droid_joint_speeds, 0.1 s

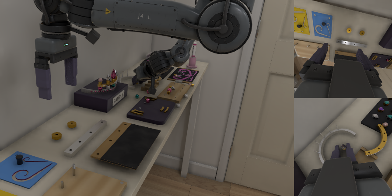R joints 26 26 -100 63 41 -69 101, 422 -287 839, 59 -53 -61, -67 -74 -1, 23. L joints -1 0 4 99 -2 -98 -2, 427 269 991, 0 0 -100, 0 -100 0, 94. Torso joints 677. Base. Camera 29 817 1247, 27 -88 -38, -94 -33 8

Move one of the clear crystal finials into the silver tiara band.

[0.06, 0.12, -0.01, 0.21, 0.03, -0.05, -0.11, 0.76, 0.01, 0.00, 0.00, -0.01, 0.00, 0.00, 0.00, 0.00, 0.000, 0.000, 0.000, 0.00]
